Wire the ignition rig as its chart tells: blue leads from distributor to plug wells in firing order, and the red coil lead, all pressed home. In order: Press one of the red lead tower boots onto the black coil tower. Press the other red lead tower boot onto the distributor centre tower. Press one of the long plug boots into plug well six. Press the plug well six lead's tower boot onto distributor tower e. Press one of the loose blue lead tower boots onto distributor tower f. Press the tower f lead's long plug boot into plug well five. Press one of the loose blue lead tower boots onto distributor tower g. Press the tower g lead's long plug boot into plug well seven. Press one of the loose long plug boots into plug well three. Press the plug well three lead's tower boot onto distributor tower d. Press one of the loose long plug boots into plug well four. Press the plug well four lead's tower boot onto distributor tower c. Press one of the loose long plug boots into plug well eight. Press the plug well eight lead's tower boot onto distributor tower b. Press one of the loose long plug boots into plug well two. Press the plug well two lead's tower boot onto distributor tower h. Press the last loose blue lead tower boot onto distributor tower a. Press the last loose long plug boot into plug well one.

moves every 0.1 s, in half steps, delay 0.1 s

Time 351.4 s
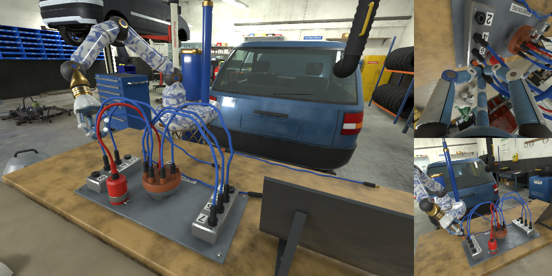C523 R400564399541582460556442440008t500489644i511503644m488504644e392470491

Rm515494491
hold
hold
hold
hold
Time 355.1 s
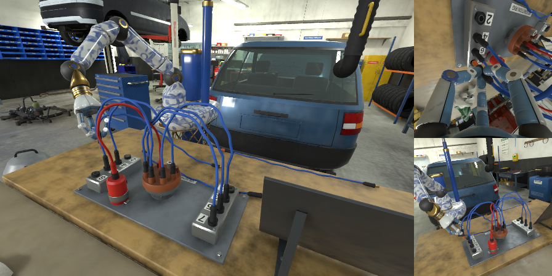C523 R400564399541582460556442440007t500489644i511503644m488503644e392470491

hold
hold
Ri483497490
hold
hold
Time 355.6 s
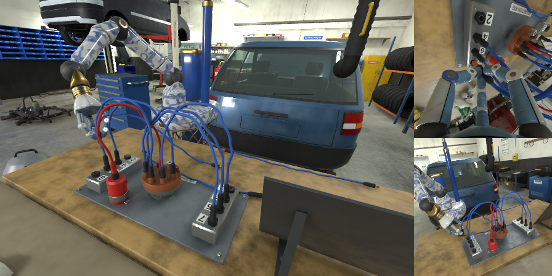C523 R400564399541582460556442440007t500489644i511503644m488504644e392470491

R496500491
R491500482502500498500
R485504473505500497500
R480510466505502497500
R480516462505502497500
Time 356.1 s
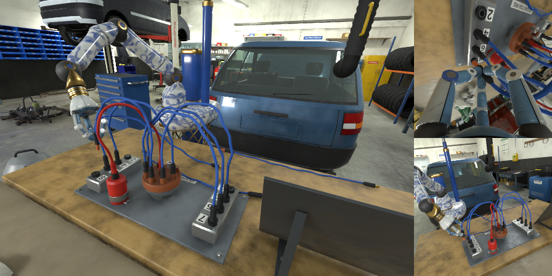C523 R398565395543582461555443439007t500489644i511503644m488504644e391475486

R491520460505502497500
R504526464
R516528470502500498500
R523524476
R524520478
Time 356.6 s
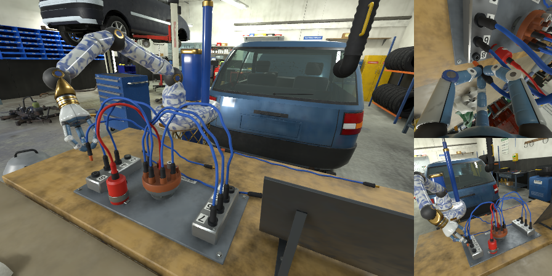C523 R398572385545582464553444437007t500489644i511503644m488504644e391483477

R519514485t500509495i485495492m515495492
R512508490
R505504495
hold
hold
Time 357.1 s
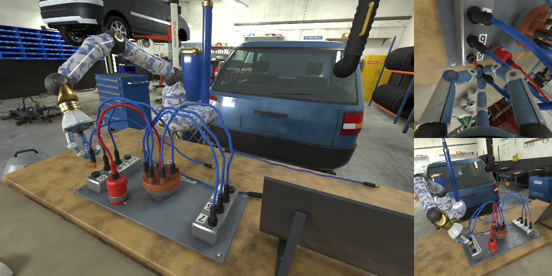C523 R401574382544582464553443437008t500491644i512502644m487504644e392485475

hold
hold
R503506496502502500500
R501512494506502501500
R501516492508500501500
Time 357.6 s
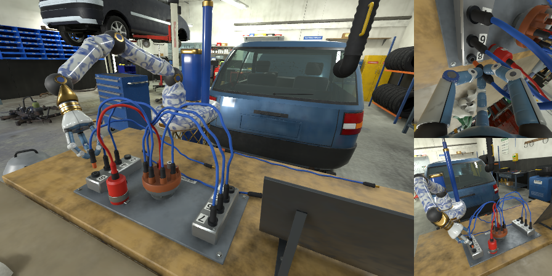C523 R402575382544582465553444436008t500491643i513502645m487504645e393486474

R503514492508500501500
hold
hold
R500500500500500500500
hold
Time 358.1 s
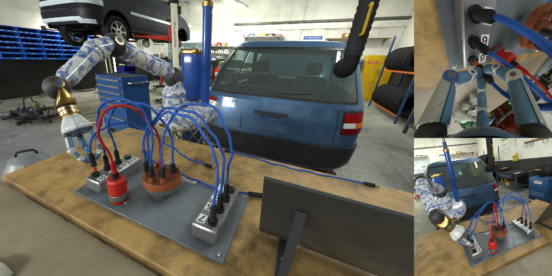C523 R402577381544584468553447434008t500491643i513502645m487504645e394488471

hold
hold
hold
R500504498
R501508496
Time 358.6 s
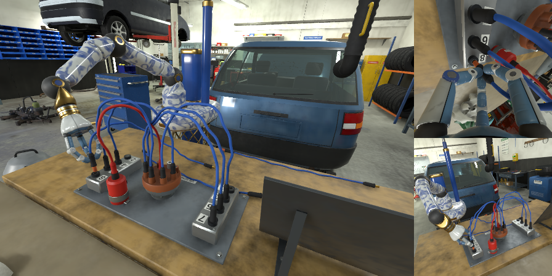C523 R402577381544584468553447434008t500491643i513502645m487504645e394488471

R503510494
R503510494
R501510496
R500512498502500500500
R500514498
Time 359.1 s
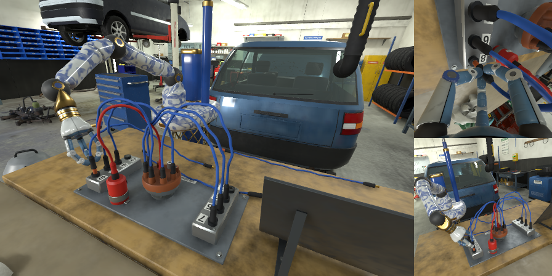C523 R402579380545584468553447434008t500491643i513502645m487504645e394491470

R500514498502500502500
R502514498502502502500
R502518498
R502520498502500500500t500506497
R502520498
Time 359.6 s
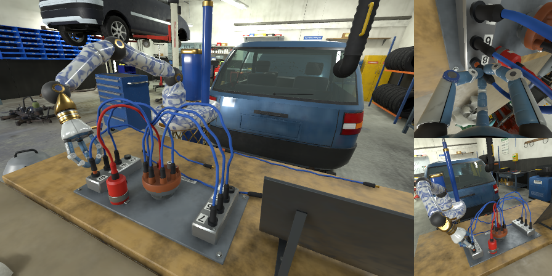C523 R402582380544584470553448433007t500492643i513502645m487505645e394492469

hold
R503512496
hold
hold
R500500498
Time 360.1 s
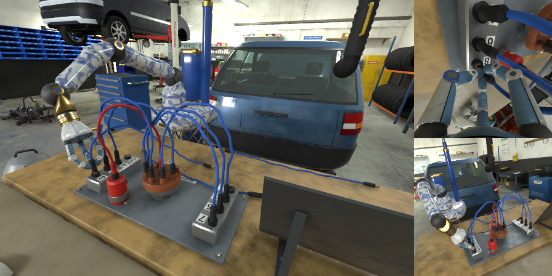C523 R401583380545584470553448433007t500493643i513502645m488506645e394493468

hold
R503502496
Rm516492492
hold
hold
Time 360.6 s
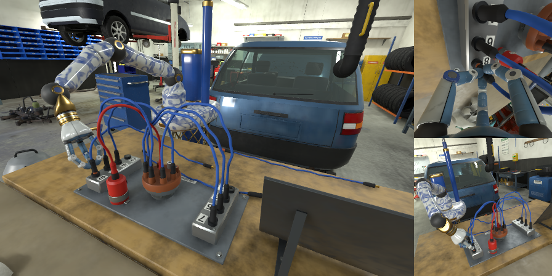C523 R401582380545584470553448433007t500492643i513501645m488505645e394492469

R500500500500500500500t500506497
hold
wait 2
R500500500500500500500
hold
hold
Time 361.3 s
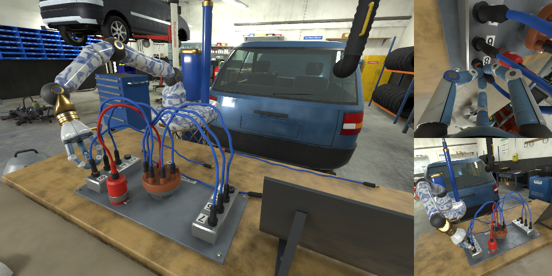C523 R401582380545584470553448433007t500492643i513501645m487506645e394492469

hold
Ri484495492
Rt500503498i488497494m513494493
Rt500496501i496502498m504499498
Rt500491503i503506501m498503501
Rt500490503i504507502m497504501
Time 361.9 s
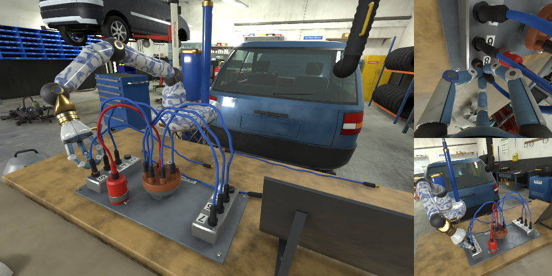C523 R401582380545584470553448433012t500488644i515501645m487506645e394492469

Ri503507502m497503501
R502498498t500498501i502507502m498502501
R505496497i502508502
R507492493500502502500i501508501
R510488492i500508501
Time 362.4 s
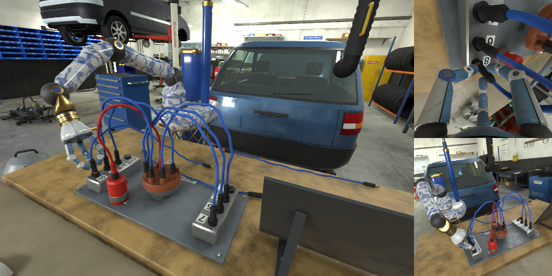C523 R402582380545584470553448433022t500482647i517509647m484510647e394492469

R507486493i499505500m500499500
R503488496i499502500
Ri499497499
Ri499496499
Rt500503499i500496500
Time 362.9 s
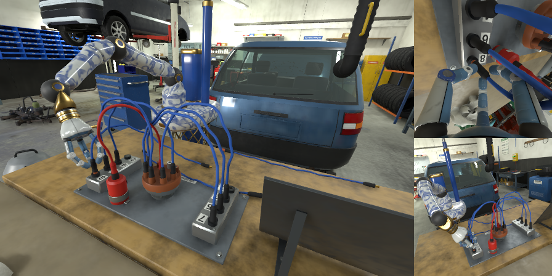C523 R403580379544585470553448433023t500480647i516511647m484509647e395491468

Ri500497500
Ri499497500m502499500
Rt500502499i495497500m505498500
hold
Ri500500499m505498500
Rm505497500
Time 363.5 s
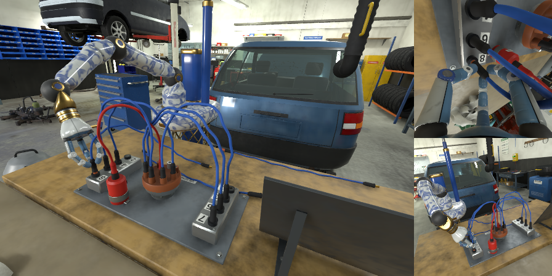C523 R403580379544585470553448433018t500480647i514508648m488507647e395491468

Rm505497500
Rt500506497i492496497m506496496
Rt500516492i479488489m517490487
Rt500522489i473485483m523486481
hold
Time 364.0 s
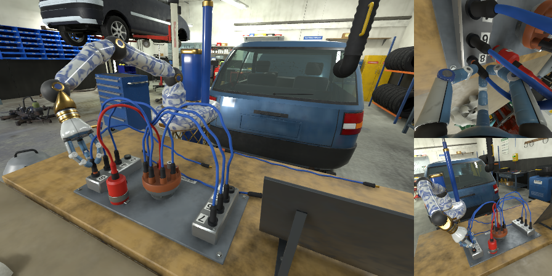C523 R403580379544585470553449433013t500481646i513507646m491505646e395491468

Rt500523488i473485481m525486480
R502498500500500500500t500525486i471484478m528484477
Rt500528484i468482474m531483473
hold
R500498498t500527484
hold
